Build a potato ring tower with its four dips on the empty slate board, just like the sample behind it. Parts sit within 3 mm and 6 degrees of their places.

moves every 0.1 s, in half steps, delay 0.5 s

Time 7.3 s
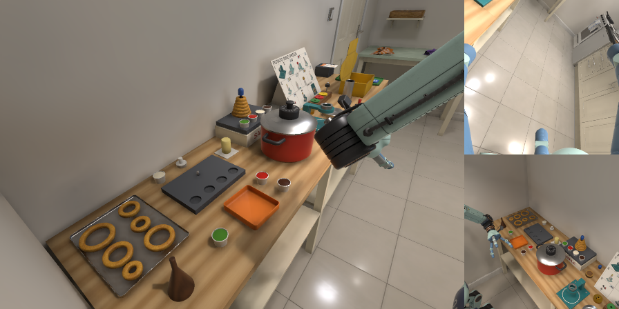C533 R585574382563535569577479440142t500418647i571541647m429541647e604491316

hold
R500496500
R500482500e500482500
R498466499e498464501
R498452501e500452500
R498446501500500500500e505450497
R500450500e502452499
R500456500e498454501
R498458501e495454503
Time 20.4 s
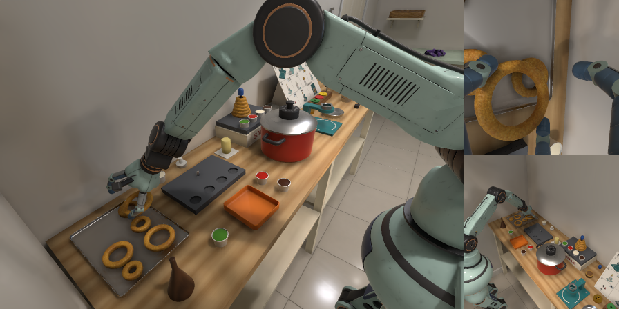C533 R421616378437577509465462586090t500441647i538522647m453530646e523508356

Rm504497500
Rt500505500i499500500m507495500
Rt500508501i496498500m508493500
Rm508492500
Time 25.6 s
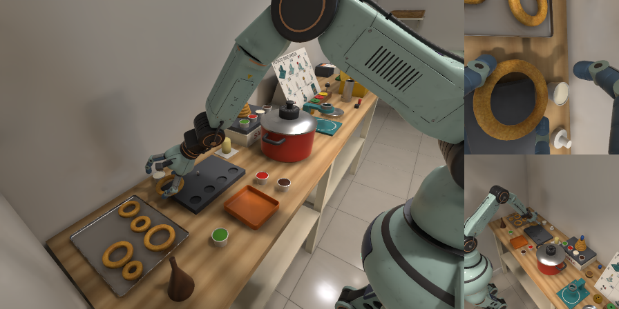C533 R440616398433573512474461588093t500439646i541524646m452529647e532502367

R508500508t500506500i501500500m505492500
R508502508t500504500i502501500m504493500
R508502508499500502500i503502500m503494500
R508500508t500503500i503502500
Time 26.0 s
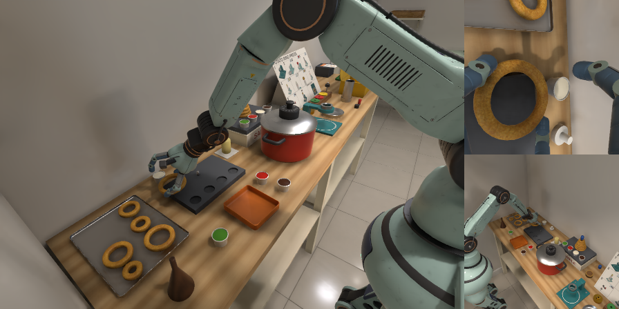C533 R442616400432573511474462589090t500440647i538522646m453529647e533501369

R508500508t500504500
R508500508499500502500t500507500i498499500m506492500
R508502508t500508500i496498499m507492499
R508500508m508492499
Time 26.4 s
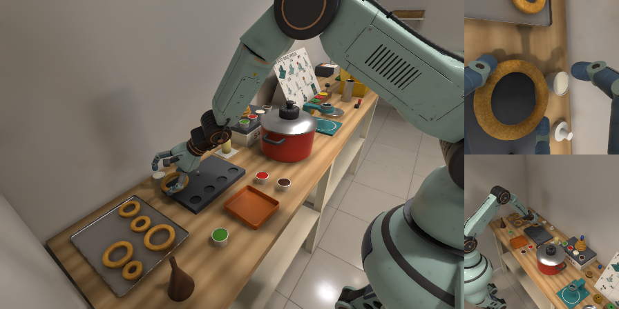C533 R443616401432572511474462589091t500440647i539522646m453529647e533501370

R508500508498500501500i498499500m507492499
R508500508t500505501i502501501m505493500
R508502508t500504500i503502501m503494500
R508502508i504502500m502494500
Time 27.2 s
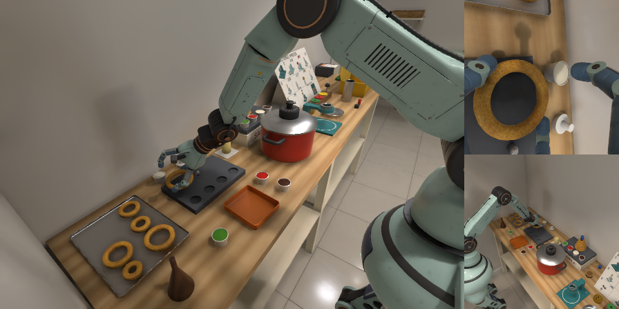C533 R446616405430571510475463589090t500440646i538522646m453529646e535501372

R508500508498500501500i496497500
R508502508
R508502508t500506500i499500500m506492500
R508500508499500502500t500505500i502501500m505493500
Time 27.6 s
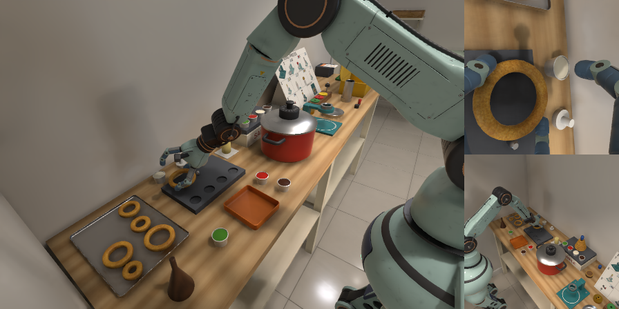C533 R448616407429570510476463590094t500439646i542524646m452529646e536501374

R508500508t500504500i503502500m503494500
R508500508t500503500i504502500
R508502508499500502500m502495500
R508502508t500505500i500500499m505494500
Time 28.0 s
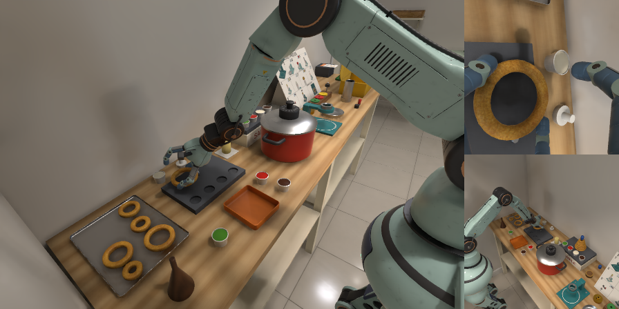C533 R450617408429570509476464590090t500440647i538522647m453529646e537501375

R509502507t500508500i497498500m507493500
R509500507i496498500m508492500
R508500508498500501500
R508500508t500506500i499500500m507492500
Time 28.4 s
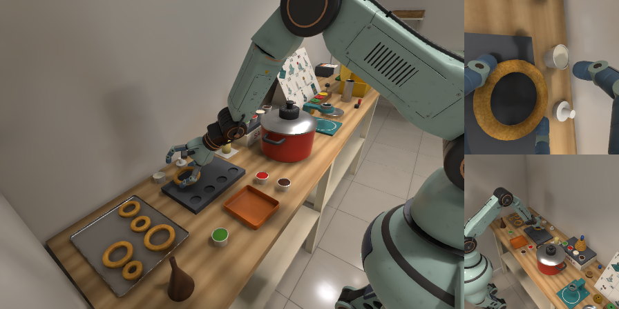C533 R452617410428569509476464590092t500439647i540523647m453529647e538501376

R508500508t500505500i502501500m504493500
R508500508499500502500t500504500i503502500m503494500
R508502508t500503500i504502500
R508502508m502495500
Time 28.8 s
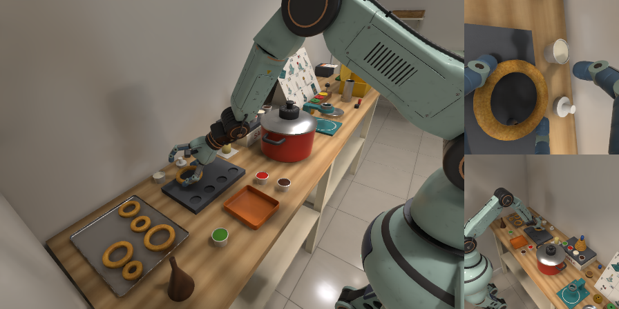C533 R453617412428568509477464590091t500440646i539522646m453529647e539501378

R508500508t500504501i501501500m504495500
R508500508499500502500t500507501i497498500m507493500
R508502508t500508501i496498500m508492500
R508502508
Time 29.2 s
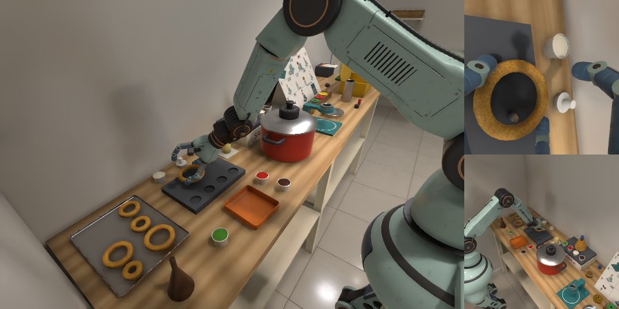C533 R455617414427568508477465591092t500440646i540523646m453529647e540502380

R508500508499500502500
R508500508t500505500i501501500m505493500
R506504508t500504500i503501500m503494500
R505508505t500503500i504502500
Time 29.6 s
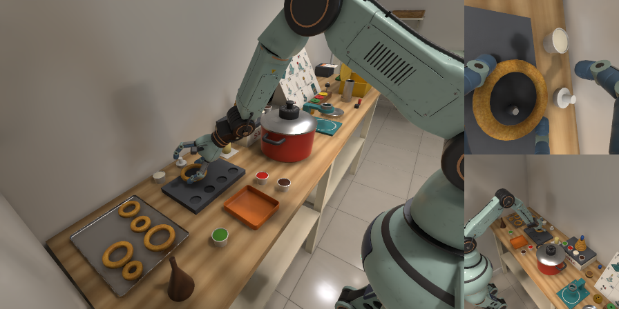C533 R457617415426567508477465591093t500439647i541524646m452529647e540502381

R505510505m502495500
R505510505498500501500t500505500i501500500m504494500
R503510503t500508501i497498500m507493500
R502512501500500500500i496498500m508492500
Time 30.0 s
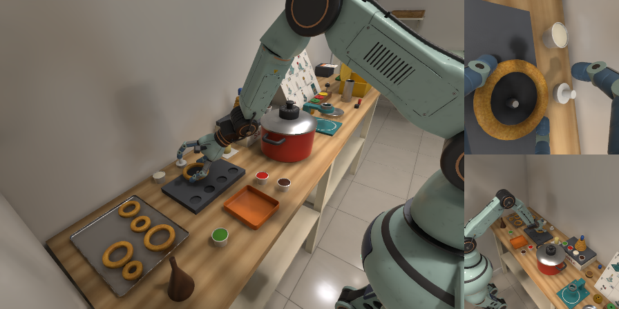C533 R459618417426566507478465591090t500440647i538522646m453529647e541502382

R500512500
R500510500t500507500
R500500500t500504500i502501500m506495500
Rt500503500m505495500
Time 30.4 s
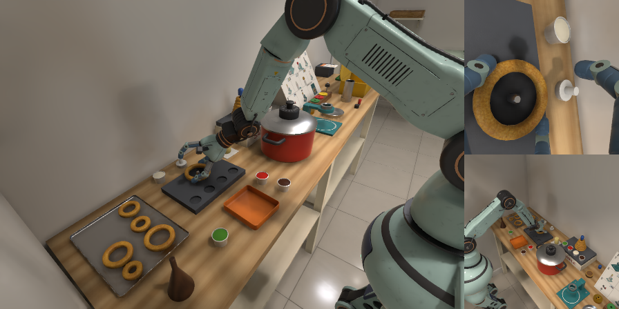C533 R460619419425566507478465591093t500439646i541524646m452529647e541503384

Rm504494500
hold
Rm504493500
hold
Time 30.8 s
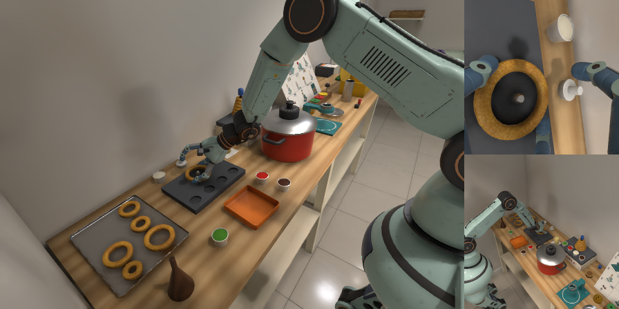C533 R460621419425566507478466591089t500441647i538522646m454529647e541505384

Rt500503500m503495500
Rt500501500m501498500
Rt500499500i501501500m499501500
Rt500497500i503502500m497502500
Rt500495500i505503500m496502500
Rt500487500i517510500m488505500
Rt500487499m490503500
R500502500t500488499m490502500
Rt500491498m491501499
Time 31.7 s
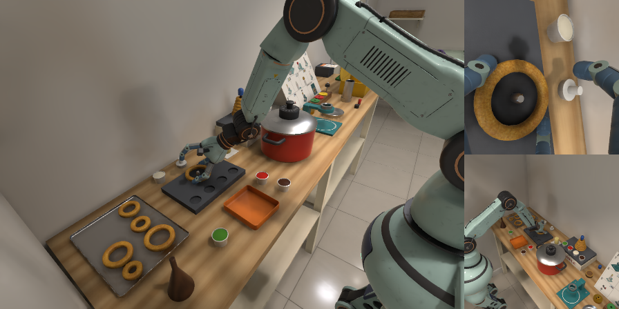C533 R460621419425566507478466591093t500439647i540523646m453530647e541505384

Rm490501499
Rm490501498
Rt500492498m489501498
Rm488500498
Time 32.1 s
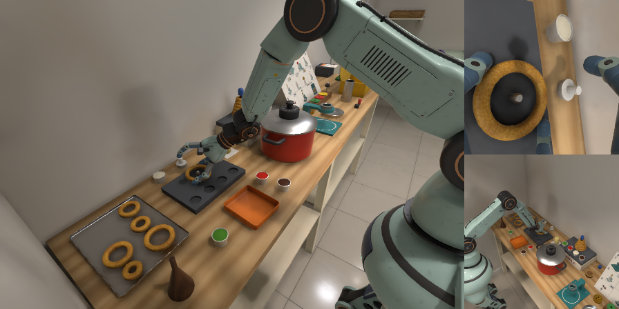C533 R460620419425566507478465591112t500433647i553531647m447534647e541504384

R501504498t500492498m488500497
R501504498t500493498m487501497
R500502500t500501500m492499498
R502500501t500509502i495497501m503496501
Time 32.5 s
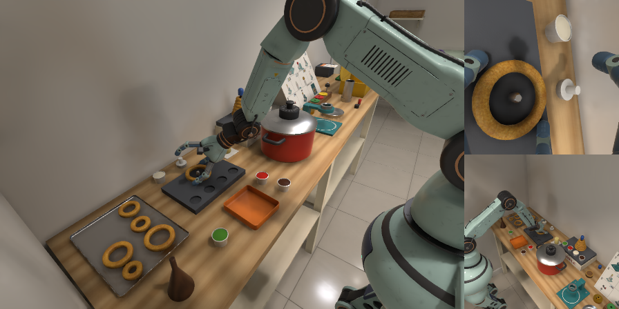C533 R460620419425566507478465591118t500430647i557533646m445534648e541504384

Rt500514502i492495501m508494501
Ri492495501
Rt500501500i504502500m499501500
hold
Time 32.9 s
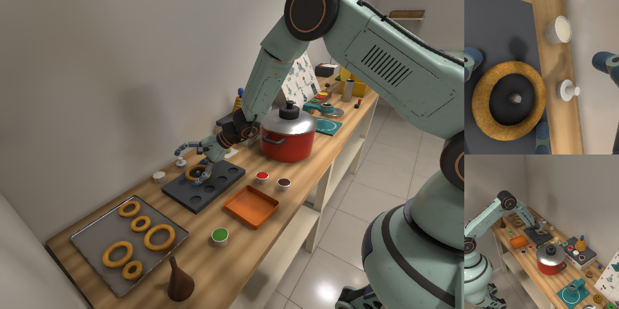C533 R460620419425566507478465591124t500425645i557533646m442535646e541504384

R500496500m495503499
R501480498
R501462490
R500458469498492499500
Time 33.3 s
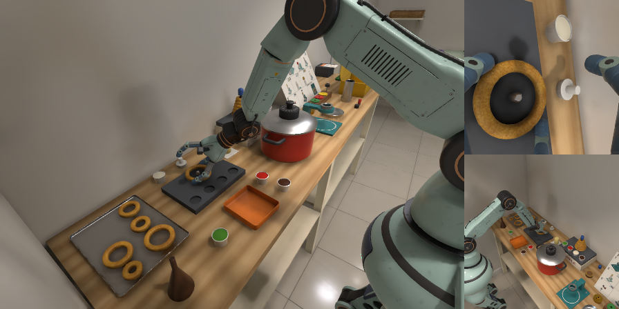C533 R460620419425566507478465591104t500437647i550529647m448530647e541504384

R503466445495484496500t500508499i496498499m505497500
R504474426491476493500t500514499i491495499m511493500
R504480412489468493500t500512500i491495500
R503484407489464489500i489494500m511494500
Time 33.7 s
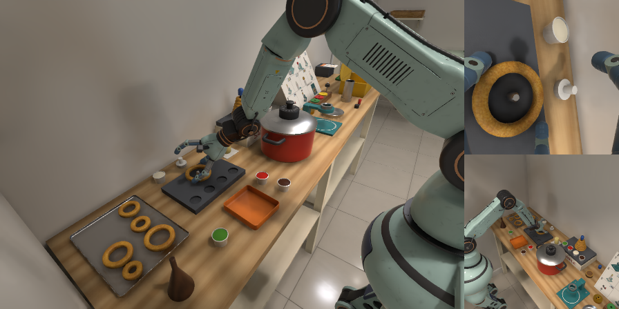C533 R460617418425566507478465591116t500434647i557533647m443533647e542502383

R504484410491462487500t500503500i489494500m511494500
R502484416494462486500t500502500i490494500m511494500
R503486420497464482500t500505500i490494500m510494500
R502488424499464481500t500507500i490494500m510494500
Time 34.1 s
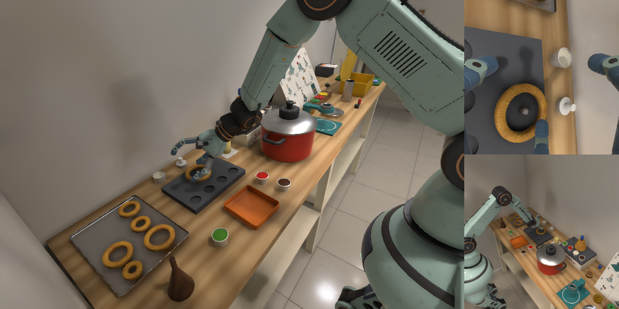C533 R461609403428569491462471588097t500446646i550529646m451528646e545494377

R501488428503464482500t500511500i490494500m510494500
R500488432507466481500t500512500i490494500m510494500
R502488432510466480500t500512500i490494500m510494500
R502488434512468480500t500512500i490494500m509495500
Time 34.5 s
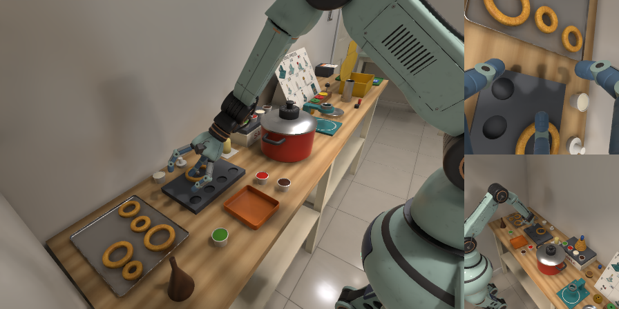C533 R462606386438574473440479577079t500448647i540523647m462522646e544491373

R502488434515470481500t500512500i496497500m504497500
R500488434517470484500t500512500i495497500m504498500
R501490436519470484500t500502499i496498499m504498499
R502488434521470485500t500504498i490495497m509495497
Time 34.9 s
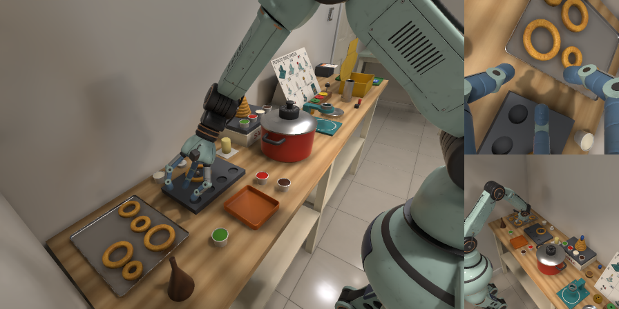C533 R463604368461584462418487556050t500463647i527516647m475515647e542488364

R502488432523472485500t500502499i498499499m502499499
R502488434524474488500t500506499i496498498m504498498
R502488432526474488500t500505499i498499499m502498499
R504488426527472491500t500498501i501501501m498501501
